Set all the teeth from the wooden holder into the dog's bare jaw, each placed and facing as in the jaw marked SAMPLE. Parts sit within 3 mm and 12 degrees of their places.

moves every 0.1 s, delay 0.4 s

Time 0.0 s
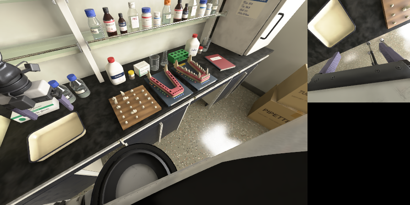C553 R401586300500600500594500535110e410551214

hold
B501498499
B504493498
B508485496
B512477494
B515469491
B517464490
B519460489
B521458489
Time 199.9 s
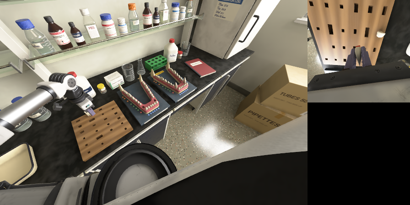C553 R414627327500600500414500551016e402554241

R564500525500477499500
R564500525501477500500
R564500526501478500500e515509556
R564500525500478500500e517514556
R563500525500477499500
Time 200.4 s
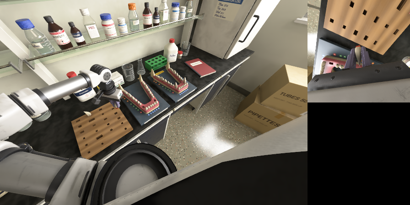C553 R449627341500600499400500510016e406549265

R562500525500477500500
R561500523500478500500
R550501519500482500500
R536502514501487500500
R520503508501493499500
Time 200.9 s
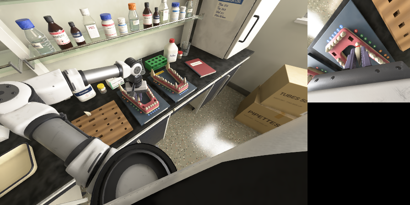C553 R477627353500600499403500475016e417550293

R508503504
R501503501500499500500
hold
hold
hold
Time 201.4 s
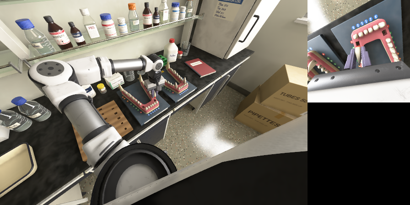C553 R497628360500600500411500454016e428550306

R499511500
R499521500
R500522499
R500515500
R500509500
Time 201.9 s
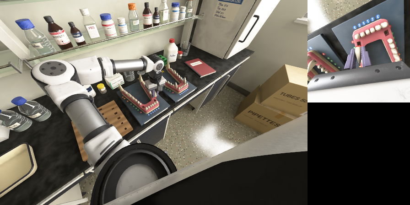C553 R496632361500600500412500453016e428551307

R500508500
R500508500
R500507500
R500506500
R500504500
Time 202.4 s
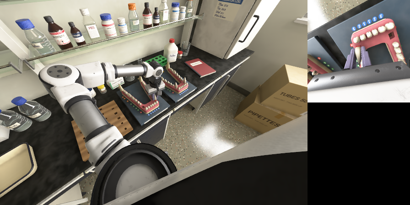C553 R496638360500600500412500453016e428554308

hold
hold
hold
R500500499500500500514
hold
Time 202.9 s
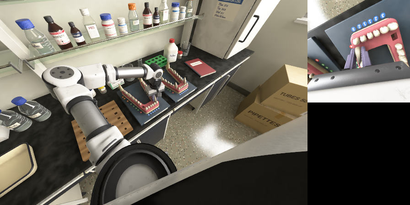C553 R496640360500600500412500453016e428556309

hold
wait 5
R500492500
R500482500
R500471500
R500466500
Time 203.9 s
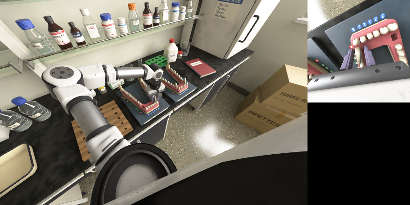C553 R496640360500600500412500453030e428556309

R499468500
R496476499500501500500
R485487497500505500500
R472496494500511500500
R454500490500517500500
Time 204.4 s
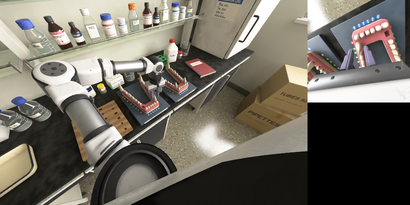C553 R496627360500600500412500453030e428549306

R441501487500522500500e466510459
R434500485500524500500
R433500484500525500500
R433500484499525500500
R433500484499526500500
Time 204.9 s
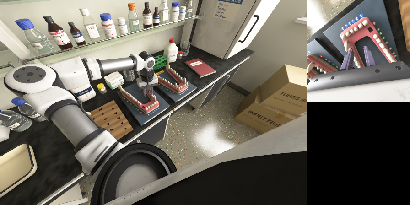C553 R476624356500600500403500477030e418549293

R433501485500526500500
R433501484500526501500
R432500485500525501500
R433500485500525500500
R433500485500525500500
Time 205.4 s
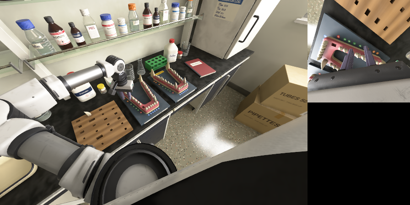C553 R443625348501600500402501521030e405555269

R433501484500526500500
R434505484500525501500
R436511485500524501500
R448518488500520500500
R462521491500515500500
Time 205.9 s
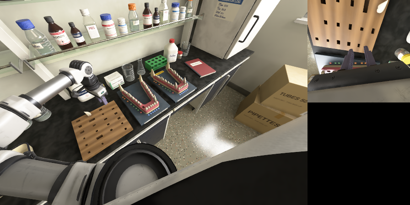C553 R409625339501600500420501560030e401560252

R479519496500509501500
R491515499
hold
R500503500500500500500
hold
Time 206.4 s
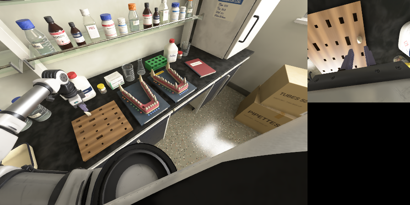C553 R390632335501600500438501579030e400566246

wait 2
R500509500
R500518499
R500524499
R500523500
R500520500
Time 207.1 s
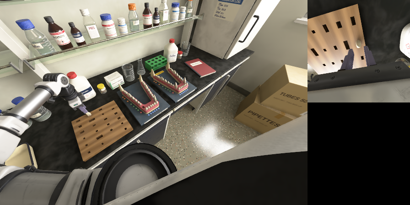C553 R389635335501600500439501579030e400568246

R500516500
R500511500
R500507500
R500504500
hold
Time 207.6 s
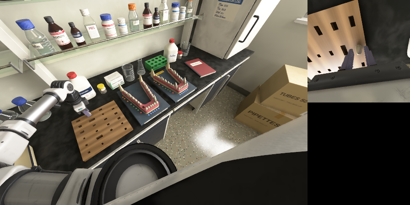C553 R389647335501600500439501579030e399573247

hold
R500500500500500500482
hold
hold
hold
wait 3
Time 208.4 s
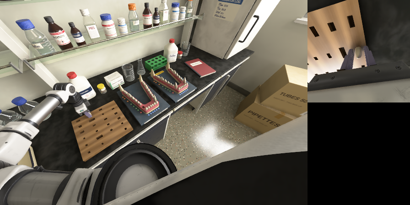C553 R389648335501600500439501579030e399574247

hold
R500491500500500500495
R500482500
R501470500
R504464500500502500500e501486498
R515463502500507500500
R529470503500513500500
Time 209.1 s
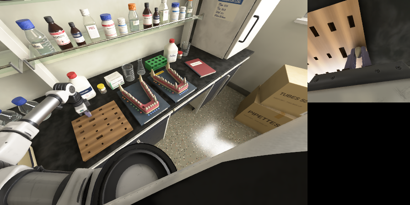C553 R389646335501600500439501579016e400572247

R546481506500521500500
R559492507500526500500
R567499508500530500500
R568500508500530500500
R569500508500531499500
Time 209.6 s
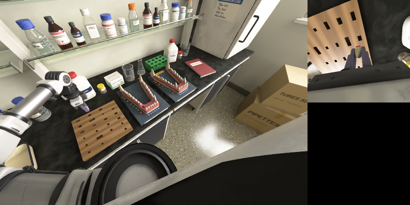C553 R397630335500600500449500586016e400565246

R568500508500531499500
R569500508500531500500
R568500508500530500500
R568500508500530500500
R567500508500530499500
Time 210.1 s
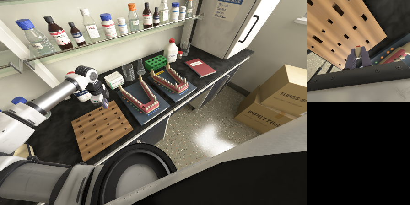C553 R430629339500600500498500600016e401564257

R564500507500528500500
R556500506500525500500
R538500504500517500500
R521500502500510499500
R508500501
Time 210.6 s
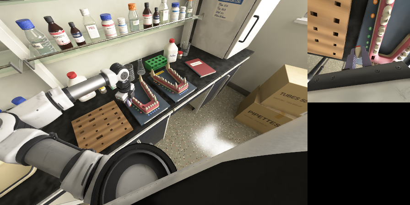C553 R464629344500600500549500587016e406564278

hold
hold
hold
R500511501500500500500
R500521501
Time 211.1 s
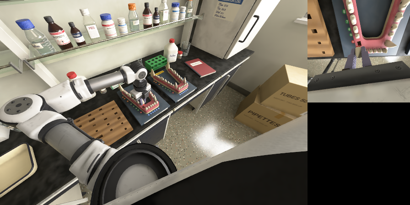C553 R478629345500600500567500574016e410564287

R500522501
R500514500
R500509500e499508500
R500508500
R500508500
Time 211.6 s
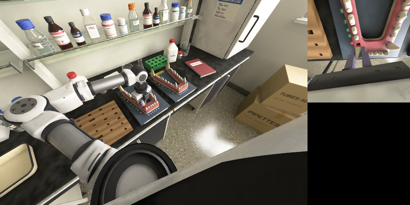C553 R478636346500600500567500574016e410567288

R500507500
R500506500
R500504500
R500502500
hold
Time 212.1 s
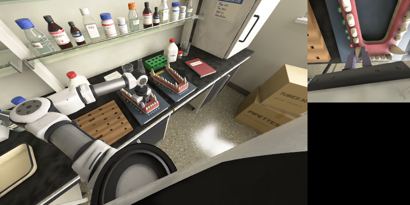C553 R478639346500600500567500574016e410569288

hold
R500501500500500500514
hold
hold
hold
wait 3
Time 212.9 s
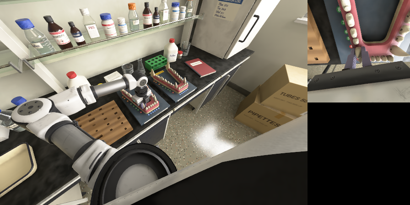C553 R478640346500600500567500574019e410570288

hold
R500492500
R500483500
R500471500
R500462500500500500540
R499453500500500500540
R496450500500499500540
R483453498500494500540
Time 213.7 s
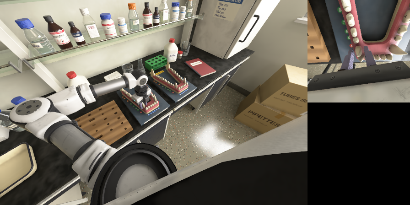C553 R478636346500600500567500574030e410567288

R468459497500489500540
R448471496500482500540
R435482495500477500540
R427492494499474500540
R429497494500475500540
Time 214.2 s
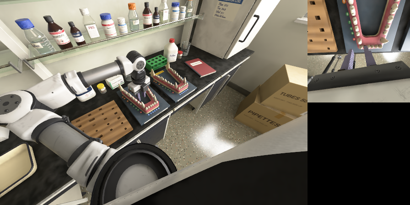C553 R474613345500600500563500578030e409556281

R441501495500479500540
R457504496500485500538
R476505498500491501500
R490504499
hold
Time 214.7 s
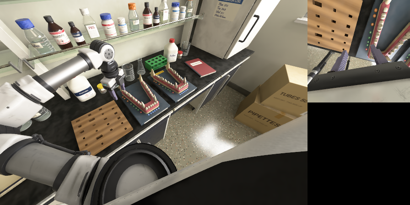C553 R439606342501600500525500597087e403555260

hold
hold
hold
hold
hold
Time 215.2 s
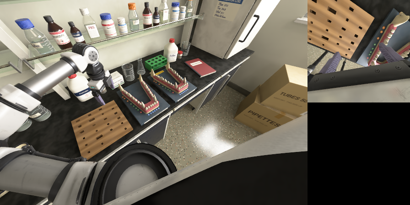C553 R433608341500600500517500598110e403556257

hold
hold
hold
hold
hold
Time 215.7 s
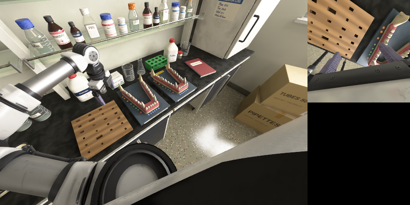C553 R433608341500600500518500598110e403556257

hold
hold
hold
hold
hold
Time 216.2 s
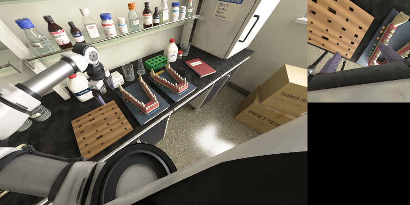C553 R433608341500600500518500598110e403556257

done
